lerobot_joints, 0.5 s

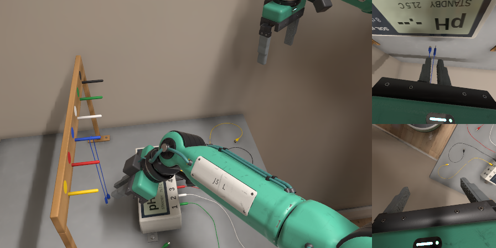R joints 34 4 -50 97 30 -114 58, 500 27 1096, 0 0 -100, 0 100 0, 110. L joints 3 26 -13 80 -12 -49 62, 588 476 895, 57 42 -71, -59 80 0, 13. Torso joints 937. Camera 168 702 1519, 50 -53 -68, -73 -68 0
{"right_j1.pos": 33.7, "right_j2.pos": 3.7, "right_j3.pos": -50.4, "right_j4.pos": 96.5, "right_j5.pos": 30.3, "right_j6.pos": -113.9, "right_j7.pos": 57.5, "right_grip.pos": 100, "left_j1.pos": 3.2, "left_j2.pos": 26.1, "left_j3.pos": -12.8, "left_j4.pos": 79.6, "left_j5.pos": -12.4, "left_j6.pos": -49.5, "left_j7.pos": 61.9, "left_grip.pos": 12, "t1.pos": 937.0}

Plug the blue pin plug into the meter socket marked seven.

{"right_j1.pos": 33.8, "right_j2.pos": 3.7, "right_j3.pos": -50.4, "right_j4.pos": 96.5, "right_j5.pos": 30.3, "right_j6.pos": -113.9, "right_j7.pos": 57.5, "right_grip.pos": 100, "left_j1.pos": 6.8, "left_j2.pos": 25.0, "left_j3.pos": -13.2, "left_j4.pos": 71.1, "left_j5.pos": -13.2, "left_j6.pos": -44.4, "left_j7.pos": 62.0, "left_grip.pos": 12, "t1.pos": 937.0}
